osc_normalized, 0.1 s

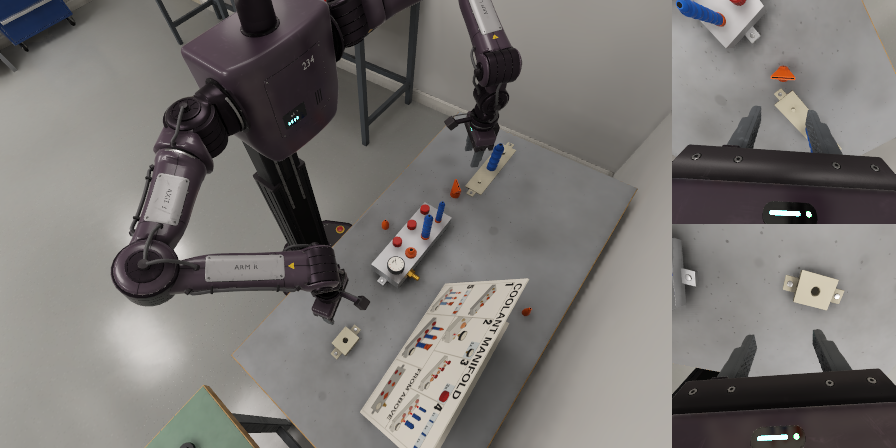R 405 -248 972, 0 0 -100, 34 -94 0, 68. L 429 334 1048, 0 -1 -100, -72 70 -1, 54. Base. Camera 670 -380 1848, -42 31 -85, 73 67 -12

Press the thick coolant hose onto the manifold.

[0.000, 0.002, 0.000, 0.000, 0.000, 0.000, -0.23, 0.030, 0.161, -0.019, 0.000, 0.006, -0.001, 0.02, 0.000, 0.000, 0.000]
